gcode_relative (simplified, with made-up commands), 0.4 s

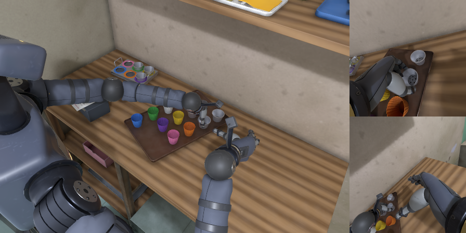R 576 -254 267, 45 76 -47, 81 -57 -14, 96, tips 15 -12 123, 21 106 124, 4 106 125, -13 107 122, -28 104 102. L 702 -18 50, 13 -17 -98, -78 -63 1, 34, tips 15 -13 125, 15 -82 126, 6 -44 71, -10 -41 64, -21 -40 58. Base. Camera 92 -531 863, 45 53 -71, 78 -62 3

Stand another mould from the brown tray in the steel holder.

T2 G91 G1 X-2.3 Y49.7 Z46.6 A0.1 B0.2 C0.2 S31.3
